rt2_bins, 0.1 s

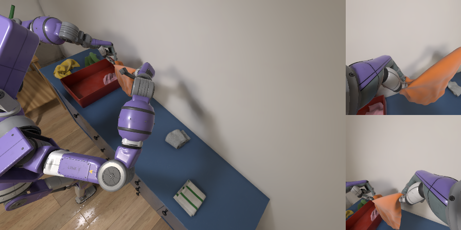R 552 -174 435, 4 70 -72, 98 12 18, 0, tips 14 42 125, 17 52 126, 6 45 63, -10 43 56. L 568 20 357, 12 -54 -83, -99 4 -16, 0, tips 14 -40 124, 17 -53 125, 6 -45 63, -10 -43 55. Base. Camera 180 -614 1000, 49 26 -83, 67 -73 16

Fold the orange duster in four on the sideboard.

0 128 129 130 124 127 125 255 128 128 128 128 128 128 128 128 128 128 128 128 127 124 120 123 130 129 255 128 128 128 128 128 128 128 128 128 128 128 128 128 128 128
